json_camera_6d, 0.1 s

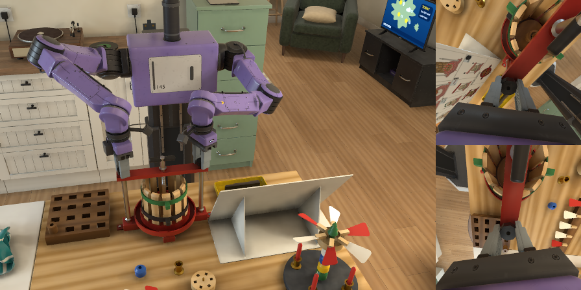R -296 79 1257, -3 83 56, 51 49 -71, 31. L -53 55 1308, -3 83 56, -65 -44 62, 30. Base. Camera 1019, 3 -83 -56
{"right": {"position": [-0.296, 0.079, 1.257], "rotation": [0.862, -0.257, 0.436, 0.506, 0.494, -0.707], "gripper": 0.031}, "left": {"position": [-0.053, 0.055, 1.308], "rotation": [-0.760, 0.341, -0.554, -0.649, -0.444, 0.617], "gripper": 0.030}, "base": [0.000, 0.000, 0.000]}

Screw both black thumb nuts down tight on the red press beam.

{"right": {"position": [-0.296, 0.079, 1.257], "rotation": [0.861, -0.259, 0.438, 0.508, 0.493, -0.706], "gripper": 0.043}, "left": {"position": [-0.053, 0.055, 1.307], "rotation": [-0.760, 0.341, -0.554, -0.649, -0.444, 0.617], "gripper": 0.042}, "base": [0.000, 0.000, 0.000]}
